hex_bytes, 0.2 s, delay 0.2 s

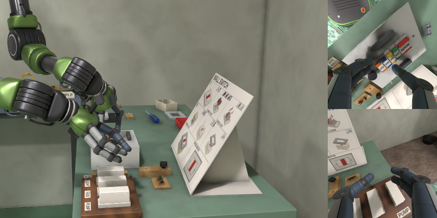R -95 325 986, 80 57 -16, -20 0 -98, 37, tips 0 -28 145, 12 27 146, -12 26 146. L -156 369 1288, 16 96 22, 54 -27 79, 43, tips 0 30 145, 12 -29 147, -12 -32 147. Base. Camera 468, 0 22 98, 100 -2 0

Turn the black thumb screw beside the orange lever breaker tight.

7FF80980C800800800B388008008008008008008008008007EA7F1808800800800AB78008008008008008008008008007FE805800
